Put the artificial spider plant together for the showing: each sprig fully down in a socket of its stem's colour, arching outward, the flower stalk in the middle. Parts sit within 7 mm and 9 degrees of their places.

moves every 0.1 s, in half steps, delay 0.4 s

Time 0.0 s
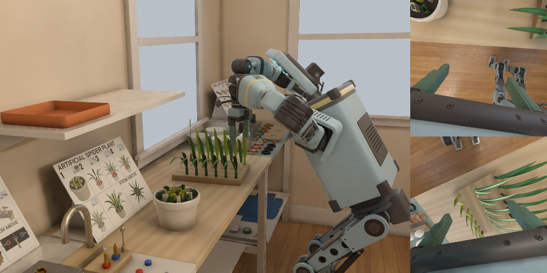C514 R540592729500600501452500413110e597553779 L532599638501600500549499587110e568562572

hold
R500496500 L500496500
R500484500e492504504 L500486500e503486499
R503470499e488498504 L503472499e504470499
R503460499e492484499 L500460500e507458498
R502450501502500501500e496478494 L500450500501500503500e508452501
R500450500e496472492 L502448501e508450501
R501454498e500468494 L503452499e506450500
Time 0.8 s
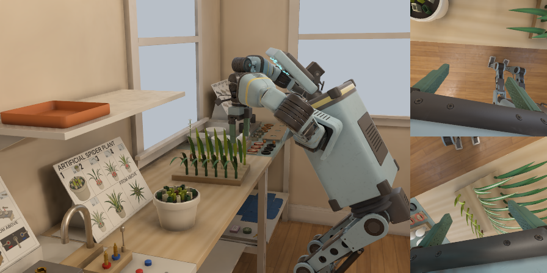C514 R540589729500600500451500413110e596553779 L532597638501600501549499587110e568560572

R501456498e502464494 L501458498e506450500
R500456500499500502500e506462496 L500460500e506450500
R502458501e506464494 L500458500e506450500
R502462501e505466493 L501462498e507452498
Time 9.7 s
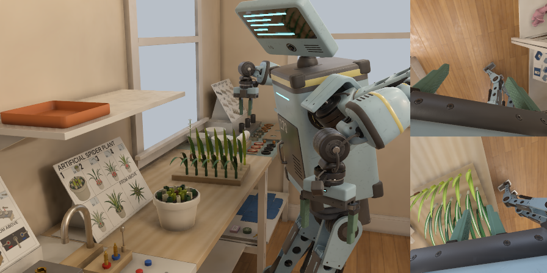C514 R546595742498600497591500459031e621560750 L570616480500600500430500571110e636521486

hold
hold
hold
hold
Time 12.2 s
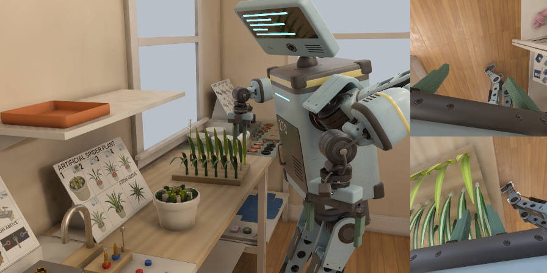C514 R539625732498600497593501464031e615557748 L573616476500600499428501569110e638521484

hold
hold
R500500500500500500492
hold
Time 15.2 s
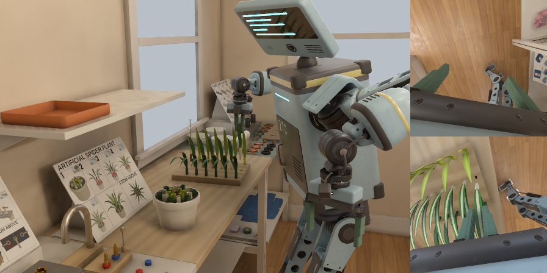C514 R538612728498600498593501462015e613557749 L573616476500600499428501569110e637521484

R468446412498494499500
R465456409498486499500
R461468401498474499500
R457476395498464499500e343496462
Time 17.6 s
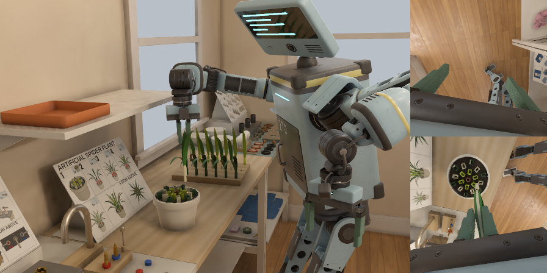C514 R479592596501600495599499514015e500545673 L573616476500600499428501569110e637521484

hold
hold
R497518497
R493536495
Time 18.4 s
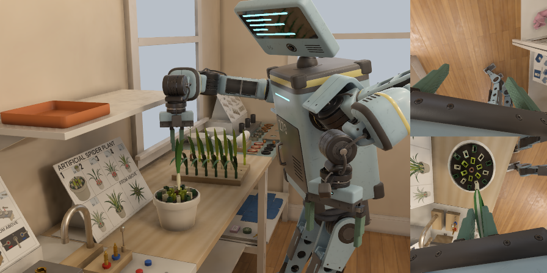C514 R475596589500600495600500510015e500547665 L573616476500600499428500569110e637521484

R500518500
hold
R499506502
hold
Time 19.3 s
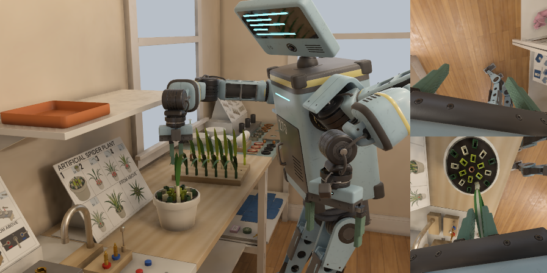C514 R475607588500600494599500510015e499553665 L573616476500600499428501569110e637521484

R500484500
R501470503
R505460515
R512458532500496500500
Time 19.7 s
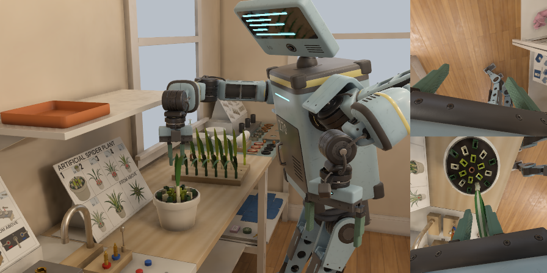C514 R474608589500600495599500510026e499553665 L573616476500600499428501569110e637521484

R522470563500492500500
R532488593500488500500
R540502612501490498500
R544506620501492498500e524500621
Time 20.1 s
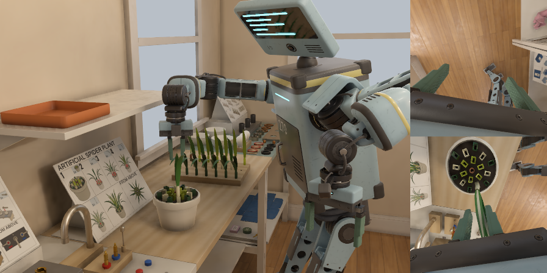C514 R475602590500600495599501510026e499550666 L573616476500600499428500569110e637521484

R544508620e535500621
R545508623501502498500
R545510623503506499500
R545512623503510499500
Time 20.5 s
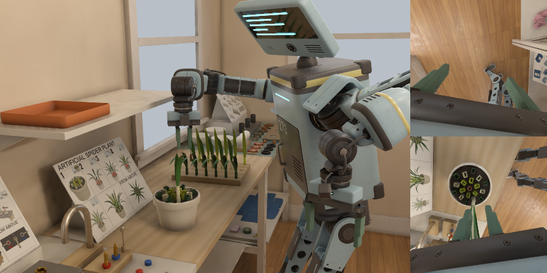C514 R480598605500600494599501517026e501549686 L573616476500600500428500569110e637521484

R545512623503514499500
R543512622501518498505
R545512623501524498500
R545512623503528499500
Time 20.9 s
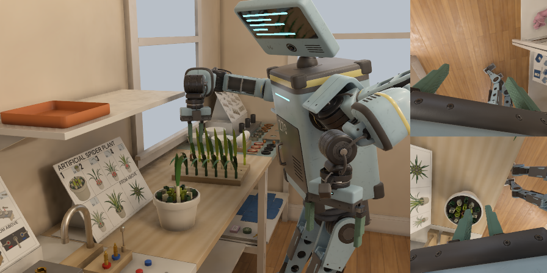C514 R491600635500600495599501517026e511550713 L573616476500600500428500569110e637521484

R544512620503530499500
R544512620503532499500
R546512621503528499500
R546512621501522498500
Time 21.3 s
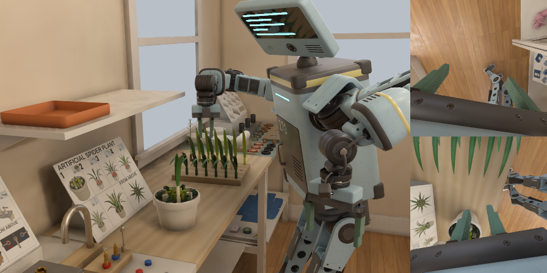C514 R501602662499600495600501503031e530553736 L573616476500600500428500569110e637521484

R546514621500518500500
R546514619502514501500e630516511
R545514616503510499500e619520501
R542514613501510498500e605516493
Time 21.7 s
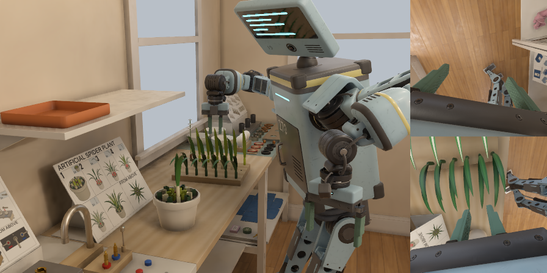C514 R510605689498600497598501480031e559557751 L573616476500600500428500569110e637521484

R538514601500510500500e587510489
R531512579502508501500e564504489
R523512555e539504491
R511506534500502500500
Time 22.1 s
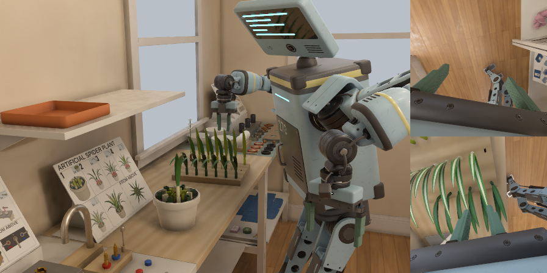C514 R519607712498600497595501470031e588560754 L573616476500600499428500569110e637521484

R503502514500502500500
hold
R500500500
hold
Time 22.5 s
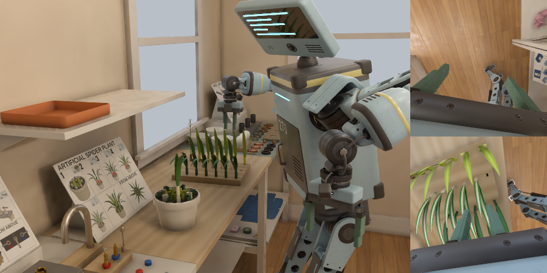C514 R527610734499600498593501464031e603562752 L573616476500600499428501569110e637521484

R500504500
R500516500
R498530499
R499546497
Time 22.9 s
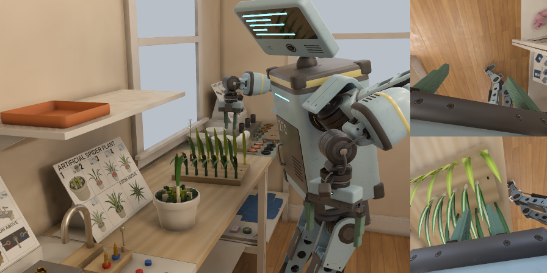C514 R528611736499600498593501463031e604562752 L573616476500600499428500569110e637521484

R499558497
R498560499e497504501
R500556500e497508501
R500544500
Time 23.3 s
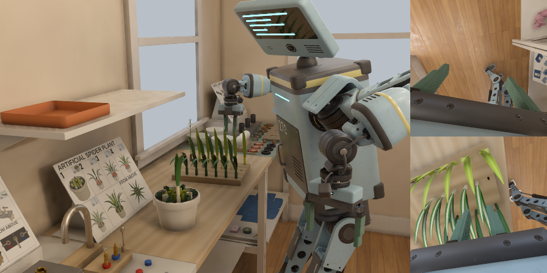C514 R527615735499600498593500463031e604562752 L573616476500600499428501569110e637521484

R500530500
R500518500
R498510499
hold
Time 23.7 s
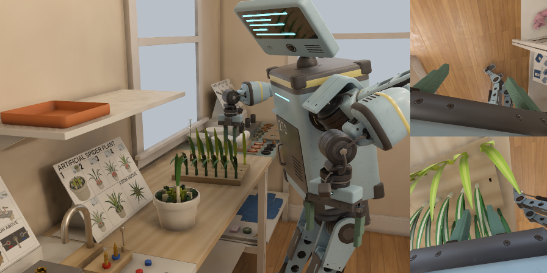C514 R527628735499600497593500463031e603562752 L573616476500600499428500569110e637521484

R500500500
R500500500502500501492
hold
R500500500500500500492
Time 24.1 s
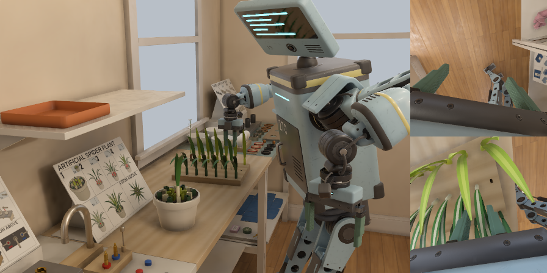C514 R527632735499600497593500463031e602562752 L573616476500600499428501569110e637521484

hold
R500500500500500500492
hold
hold
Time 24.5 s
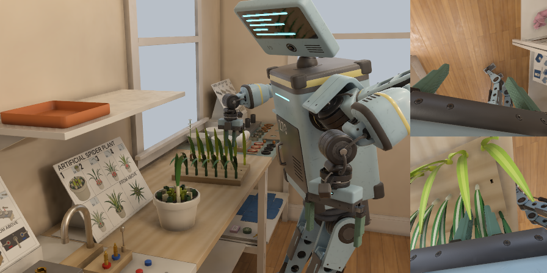C514 R527632735498600498593501464018e602562752 L573616476500600499428501569110e637521484

hold
R500498500500500500493
R500492500
R500482500
R500474500
R500468500
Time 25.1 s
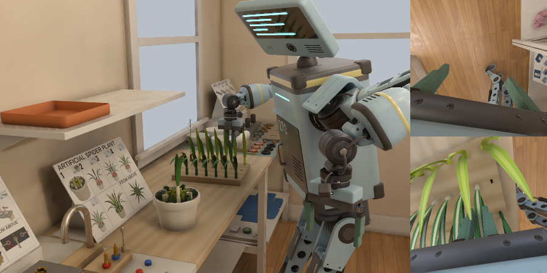C514 R527632735498600498593501464015e602562752 L573616476500600499428501569110e637521484

R500470500
R500476500
R500488500
hold
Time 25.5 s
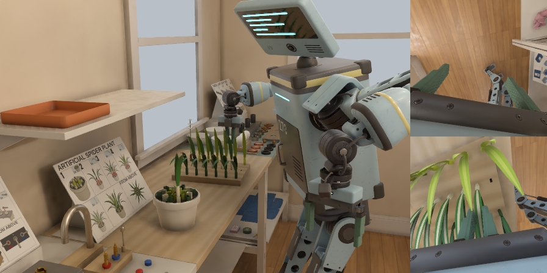C514 R527628735498600498593501463015e603561752 L573616476500600499428501569110e637521484

hold
R502490494498498499500
R500480487498496499500
R499466474500492500500e497506501
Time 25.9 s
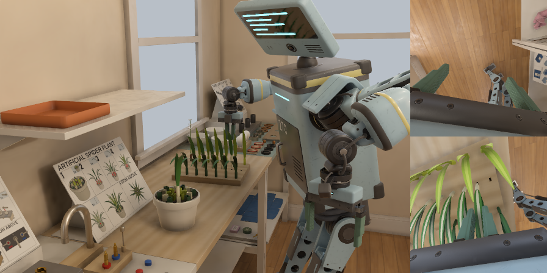C514 R527623735498600498593501463015e603561752 L573616476500600499428501569110e637521484

R496452458500486500500e486506503
R491438437500480500500e469500508
R486428421500474500500e447496511
R480426410500468500500e423494513
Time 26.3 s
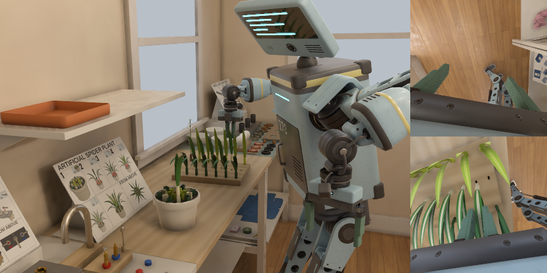C514 R527621734499600497594500465015e603561752 L573616476500600499428501569110e637521484

R473430403498466499500e403486509
R468434401498464499500e386478503
R465446398499464497500
R463452397498466499500
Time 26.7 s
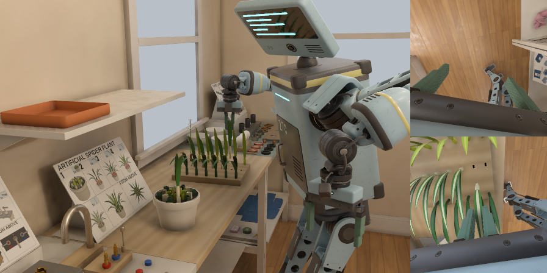C514 R525606718498600498598501482015e597561753 L573616476500600499428501569110e637521484

R463464397498466499500
R462474395498464499500
R461482390497464501500e379468446
R460490388497464501500e385470435
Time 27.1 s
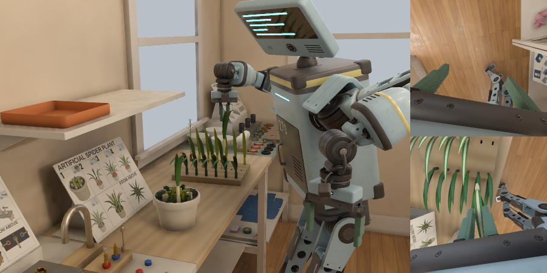C514 R518592696499600497600501509015e572557754 L573616476500600499428501569110e637521484

R461496386499462502500e389474424
R463504385498464499500
R463506385498464499500
R464512383498464499500
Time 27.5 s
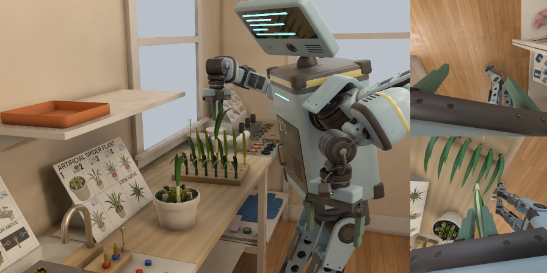C514 R510587672501600496593501536015e544550745 L573616476500600499428501569110e637521484

R464514383497464501500
R463518385499464502500
R464518387499466502500e448500392
R464520387497466501500e458502393
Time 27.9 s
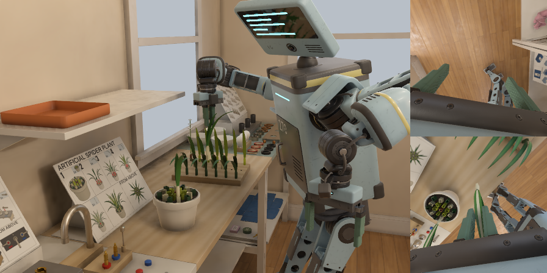C514 R503587650502600496581500558015e520546725 L573616476500600499428501569110e637521484

R464520393497466501500e467506397
R471522411499472502500
R477520430499480502500
R485514454499486502500
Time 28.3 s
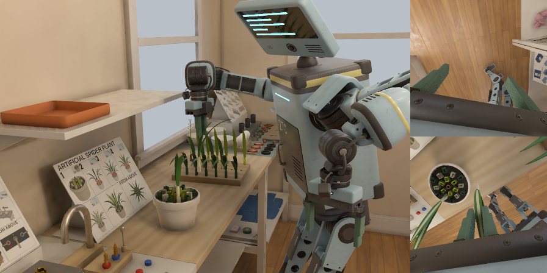C514 R494591621504600497560500580015e506546701 L573616476500600499428501569110e637521484

R490510475499492502500
R493506489
R496502499498498499500
R499500502
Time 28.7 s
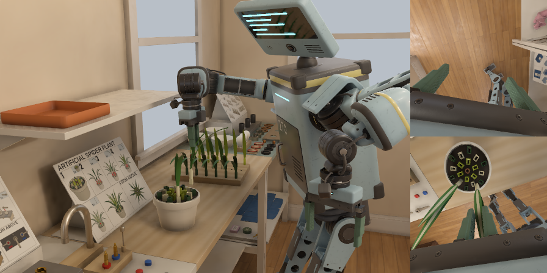C514 R489596602504600498543500590015e500548681 L573616476500600499428501569110e637521484

hold
R500502500
R497514501
R497526501
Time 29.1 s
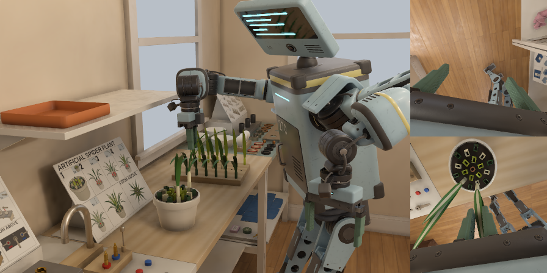C514 R488597600504600497540501591015e500549677 L573616476500600499428501569110e637521484

R499534502
R500536500
R500536500
R500530500
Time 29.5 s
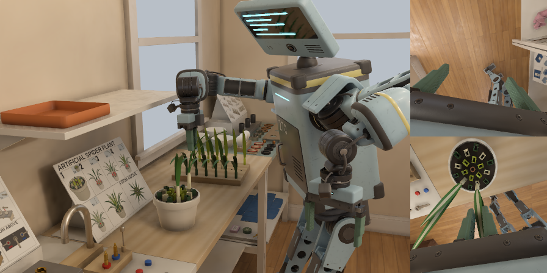C514 R488599600504600497541501591015e500549677 L573616476500600499428500569110e637521484

R500518500
hold
hold
hold
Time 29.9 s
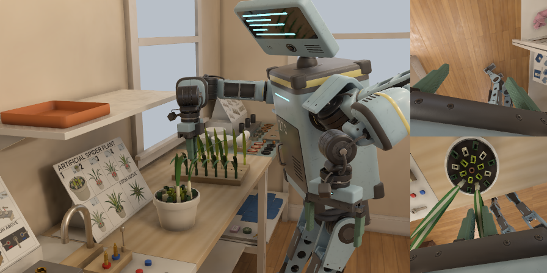C514 R488606600504600497540501591015e499554678 L573616476500600499428500569110e637521484

R499506502502500501511
hold
hold
hold
R500490500
